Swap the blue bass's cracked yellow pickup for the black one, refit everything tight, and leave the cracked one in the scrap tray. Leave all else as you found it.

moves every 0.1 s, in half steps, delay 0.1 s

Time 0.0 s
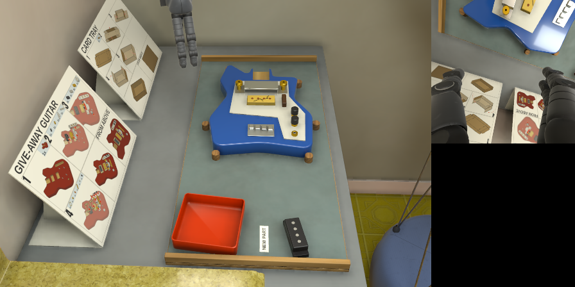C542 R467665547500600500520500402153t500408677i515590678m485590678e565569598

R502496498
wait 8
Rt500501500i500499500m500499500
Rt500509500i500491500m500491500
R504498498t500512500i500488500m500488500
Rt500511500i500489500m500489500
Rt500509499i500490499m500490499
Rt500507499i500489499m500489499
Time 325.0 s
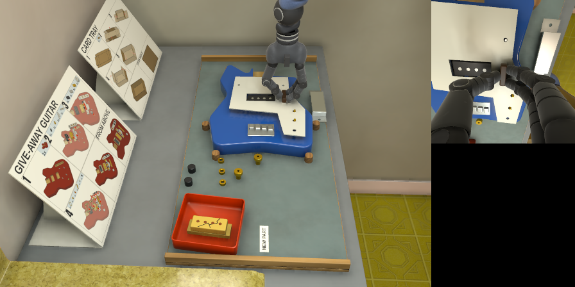C542 R539704535500600500600500493007t500485675i515514677m485514678e638586569

R502510498
R500496498
hold
hold
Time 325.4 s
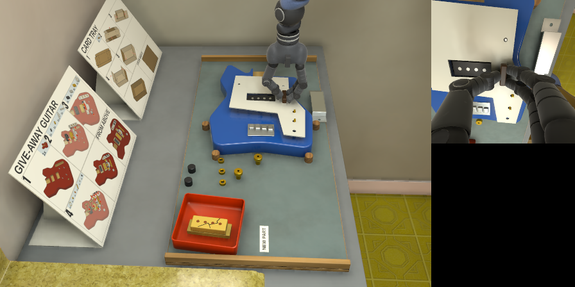C542 R539704535500600500600500493007t500485675i515514677m485514678e638587569

hold
hold
hold
R502494496
R502492494
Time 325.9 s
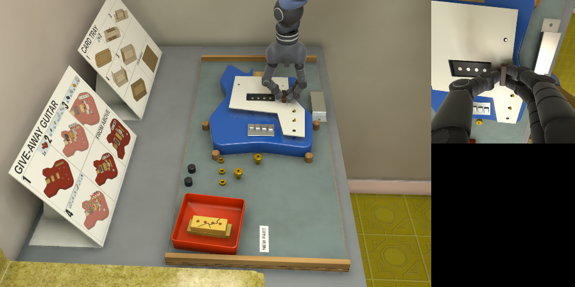C542 R539704535500600500600500493007t500485675i515514677m485514678e638586569

hold
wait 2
R500498498
R500502498
R502506498
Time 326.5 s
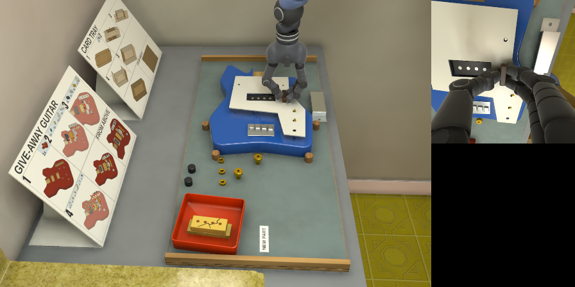C542 R539704535500600500600500493007t500485675i515514677m485514678e637586569

R502506496t500525488m500477489
R502496498
hold
hold
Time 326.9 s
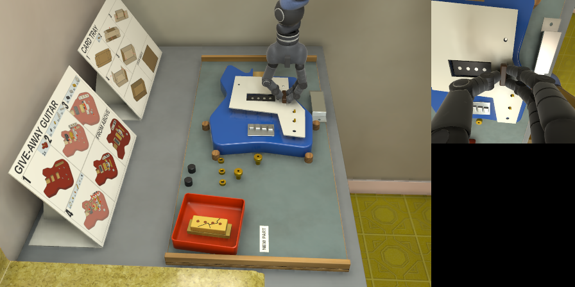C542 R539704535500600500600500493007t500485675i515514677m485514678e638587569

hold
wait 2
R502496498
R502494500
hold
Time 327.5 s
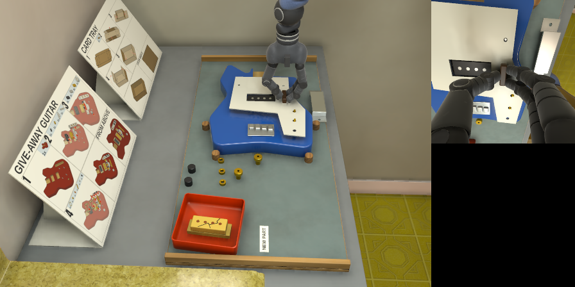C542 R539704535500600500600500493007t500485675i515514677m485514677e638587569

R500494500
hold
hold
hold
R502500498
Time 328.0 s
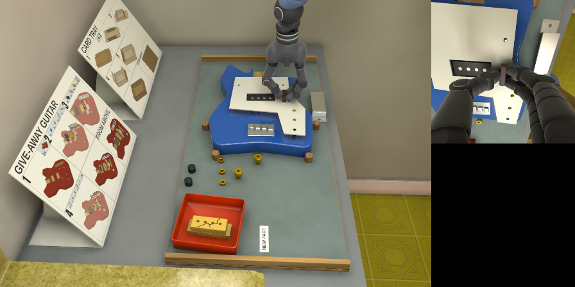C542 R539704536500600500600500493007t500485676i515514677m485514677e638587569

R502504498
R502504498
R502496498
hold
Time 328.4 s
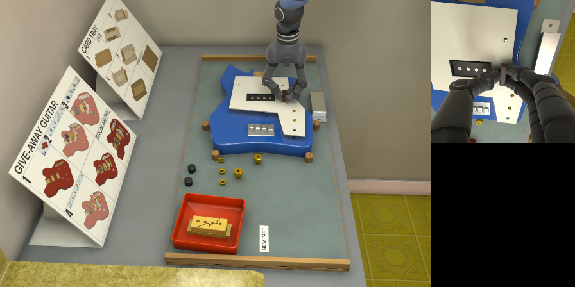C542 R539704536500600500600500493007t500485676i515514677m485514677e638587569

hold
hold
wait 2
R502494496
R502492494
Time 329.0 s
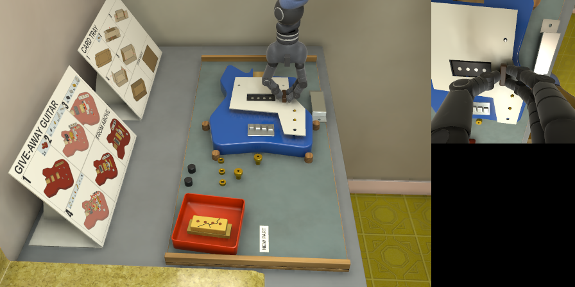C542 R539704536500600500600500493007t500485675i515514677m485514677e638587569

hold
hold
hold
R502498498
R502502498
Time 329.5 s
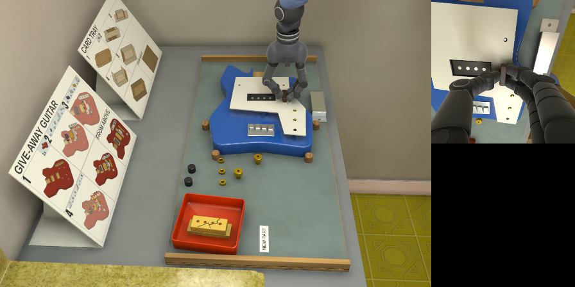C542 R539703535500600500600500493007t500485676i515514677m485514677e638587569

R500504498
R500504498
R502504496
R502504496500500502500
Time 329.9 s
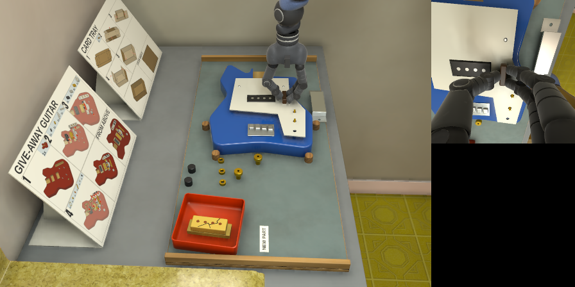C542 R539705535500600500600500493007t500485676i515514677m485514677e638588569

R502504498
R502506498
R500506498
R500504496
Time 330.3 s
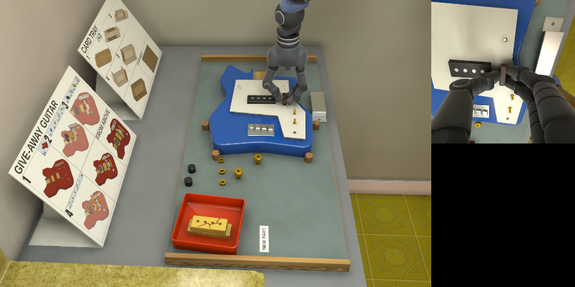C542 R539707535500600500600500493007t500485676i515514677m485514677e638589570

R502504496
R502496498
hold
hold
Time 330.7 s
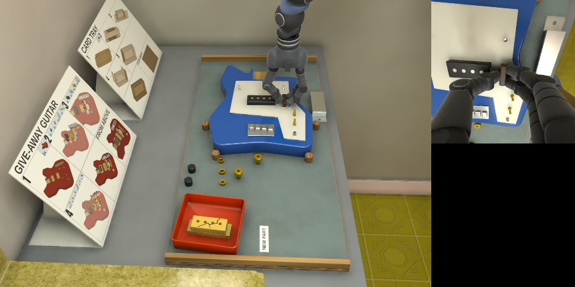C542 R539707535500600500600500493007t500485675i515514677m485514677e638589570

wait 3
R502496496t500521490i500482492m500482492
R504496496t500508497i500493498m500493498
Rt500499500i500501500m500501500
Rt500498500i500502500m500502500
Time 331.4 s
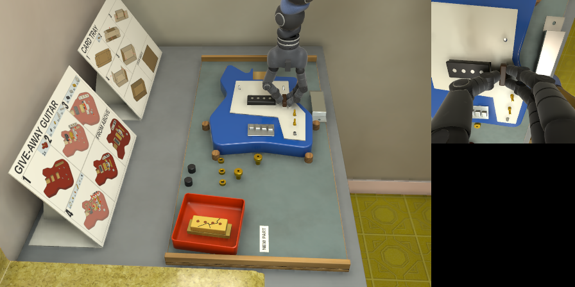C542 R540707535500600500600500493010t500483676i515515678m485515678e638589570

Rt500497500i500503500m500503500
Ri500503500m500503500
hold
Rt500498500
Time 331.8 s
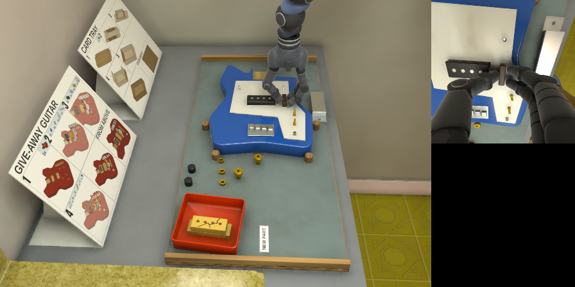C542 R540707535500600500600500493014t500481675i515518678m485518678e638589570

hold
hold
Rt500498500
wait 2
R500480498t500498501
R502462498t500497501
R518450503t500499501m500501500
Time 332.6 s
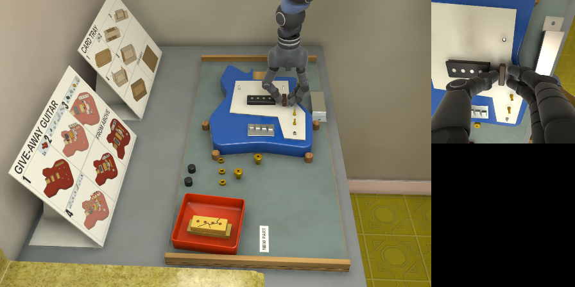C542 R540705535500600500600500493016t500480676i515518678m485518678e639588570

R538452508t500496500i500505500m500506500
R563468518t500488500i500514500m500514500
R581488525t500486500i500516500m500515500e575510526
R587500527500500498500
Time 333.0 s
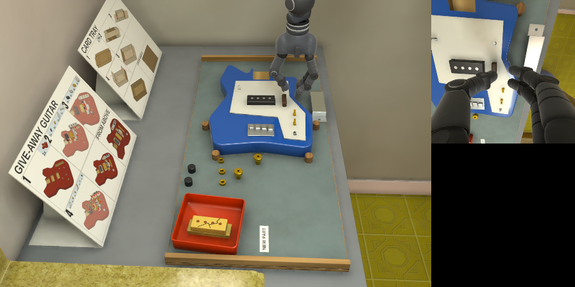C542 R550698538499600500600501493031t500472676i515525678m485526678e653587574

R581504523m500506500
R561524516
R539544510
R520550503e505526510
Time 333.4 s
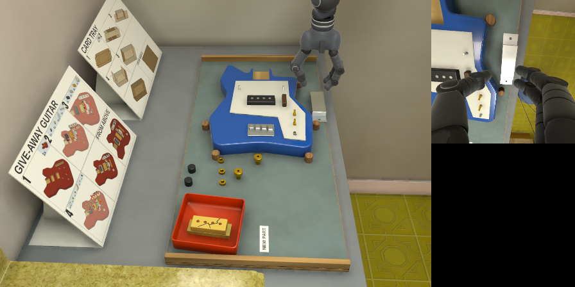C542 R566703543499600500600500493048t500464676i515535678m485534678e665594579

R506544498e496518506
R500534496e494518506
R502526498e496516506
R502512498
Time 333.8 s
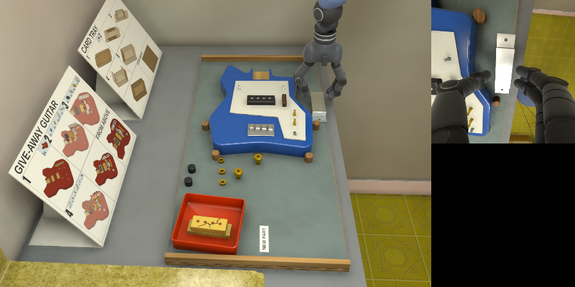C542 R567711544500600500600500493048t500464676i515535678m485534678e664597580

hold
hold
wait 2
R502498498
R502502498
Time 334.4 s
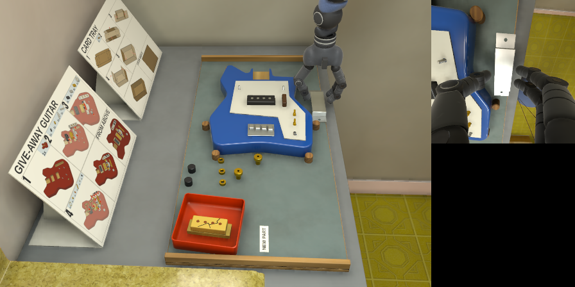C542 R567712544500600500600500493048t500464676i515535678m485534678e664597580

R502506498
R502506498
R502506498
R502508498
